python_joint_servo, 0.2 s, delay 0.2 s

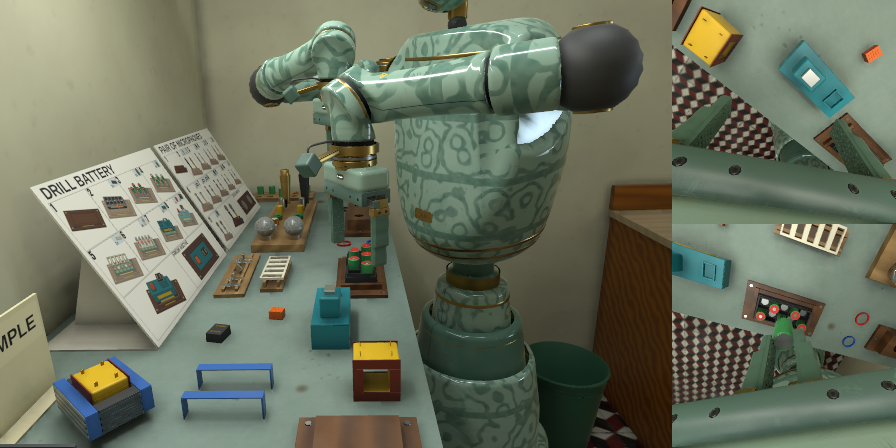R joints 97 13 -77 113 141 -129 147, 357 -4 1043, -1 -1 -100, 0 -100 1, 21. L joints 102 50 -98 113 121 -101 95, 449 220 960, 0 0 -100, 0 -100 0, 110. Torso joints 311. Base. Camera 789 810 1198, -44 -85 -29, -88 47 -3
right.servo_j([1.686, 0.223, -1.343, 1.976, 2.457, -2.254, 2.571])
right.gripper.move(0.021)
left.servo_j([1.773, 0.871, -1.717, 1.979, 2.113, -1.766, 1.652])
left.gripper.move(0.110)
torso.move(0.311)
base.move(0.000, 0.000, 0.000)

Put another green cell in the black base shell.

right.servo_j([1.473, 0.092, -1.397, 1.884, 2.190, -2.233, 2.554])
right.gripper.move(0.000)
